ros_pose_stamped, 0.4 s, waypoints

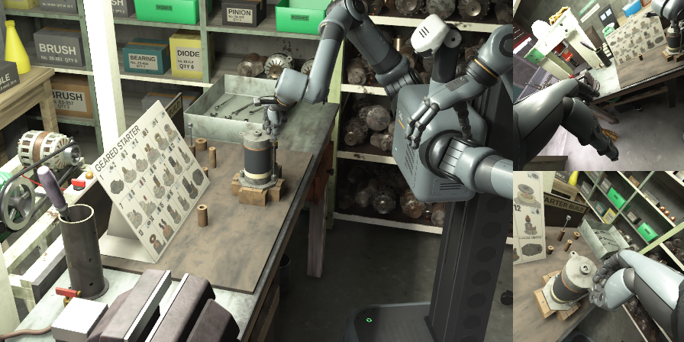R 495 -73 1025, 1 -4 -100, 14 -99 4, 19, tips 17 30 123, 25 65 125, 6 66 125, -13 42 62. L 208 422 1249, 0 1 -100, -100 0 0, 96, tips 17 13 122, 29 -106 123, 6 -107 125, -18 -107 121. Base. Camera 676 1584 1848, -7 -87 -49, -100 8 -1
right_pose: {position: {x: 0.4946, y: -0.0734, z: 1.0249}, orientation: {x: 0.997, y: 0.072, z: 0.002, w: 0.021}}
right_gripper: {position: 0.0191}
right_thumb: {thumb_x: 0.0167, thumb_y: 0.0297, thumb_z: 0.1230}
right_index: {index_x: 0.0251, index_y: 0.0649, index_z: 0.1246}
right_middle: {middle_x: 0.0056, middle_y: 0.0658, middle_z: 0.1248}
right_ring: {ring_x: -0.0133, ring_y: 0.0415, ring_z: 0.0617}
left_pose: {position: {x: 0.2076, y: 0.4219, z: 1.2490}, orientation: {x: -0.707, y: 0.707, z: 0.004, w: 0.001}}
left_gripper: {position: 0.0960}
left_thumb: {thumb_x: 0.0169, thumb_y: 0.0127, thumb_z: 0.1220}
left_index: {index_x: 0.0291, index_y: -0.1060, index_z: 0.1235}
left_middle: {middle_x: 0.0056, middle_y: -0.1069, middle_z: 0.1246}
left_ring: {ring_x: -0.0180, ring_y: -0.1070, ring_z: 0.1210}
base: {forward: 0.0000, left: 0.0000, turn_left: 0.000}

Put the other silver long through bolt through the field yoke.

right_pose: {position: {x: 0.4944, y: -0.0734, z: 1.0391}, orientation: {x: 0.997, y: 0.073, z: 0.001, w: 0.021}}
right_gripper: {position: 0.0189}
right_thumb: {thumb_x: 0.0169, thumb_y: 0.0294, thumb_z: 0.1230}
right_index: {index_x: 0.0247, index_y: 0.0654, index_z: 0.1246}
right_middle: {middle_x: 0.0056, middle_y: 0.0653, middle_z: 0.1248}
right_ring: {ring_x: -0.0133, ring_y: 0.0405, ring_z: 0.0667}
left_pose: {position: {x: 0.2076, y: 0.4217, z: 1.2492}, orientation: {x: -0.707, y: 0.707, z: 0.004, w: 0.001}}
base: {forward: -0.0001, left: 0.0000, turn_left: 0.000}
